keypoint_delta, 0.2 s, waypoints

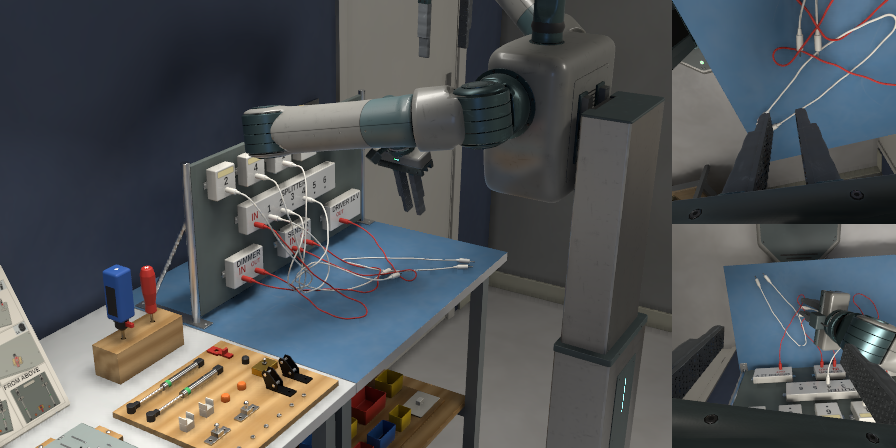R 241 442 2103, -1 100 1, -71 0 -71, 128. L 180 816 2070, 21 95 23, -75 1 66, 26. Base. Camera 1909, 0 38 92, 100 1 0

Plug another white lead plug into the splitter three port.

R500500500500500500500500500 L549542537534498490508498470 B500500500
